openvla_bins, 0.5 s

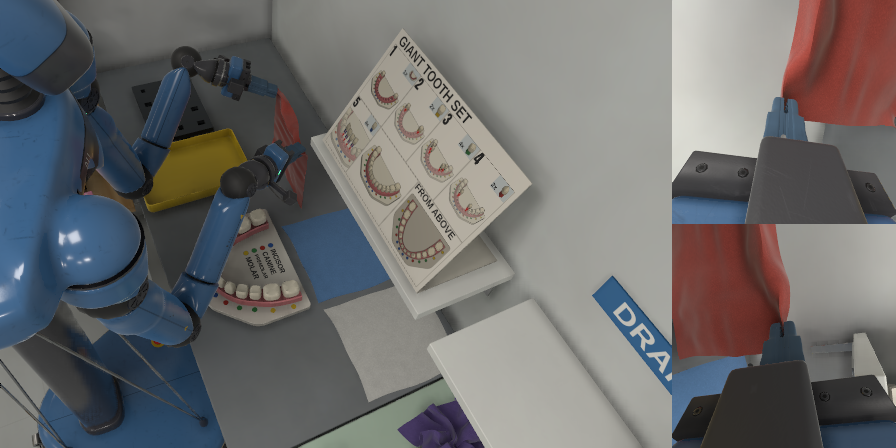R -93 -179 1354, 51 -42 75, 42 -63 -65, 3. L -167 -348 1460, 90 23 37, -43 63 65, 2. Base. Camera 1252, 10 -57 -81

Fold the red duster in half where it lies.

128 128 128 128 128 128 12 128 128 128 128 128 128 11 128 128 128
